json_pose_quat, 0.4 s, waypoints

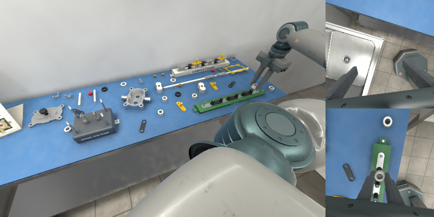R 154 -805 79, 0 0 -100, -90 43 0, 27. L 451 474 307, 0 0 -100, 0 -100 0, 128. Base. Head -44 49. Camera 107 -55 533, 47 -45 -76, -70 -72 0
{"right": {"position": [0.154, -0.805, 0.079], "rotation": [0.002, 0.535, -0.845, 0.000], "gripper": 0.027}, "left": {"position": [0.451, 0.474, 0.307], "rotation": [0.000, 1.000, 0.001, -0.001], "gripper": 0.128}, "base": [0.000, 0.000, 0.000], "head": [-0.773, 0.863]}

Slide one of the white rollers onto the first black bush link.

{"right": {"position": [0.155, -0.805, 0.068], "rotation": [0.003, 0.535, -0.845, 0.001], "gripper": 0.000}, "head": [-0.770, 0.863]}
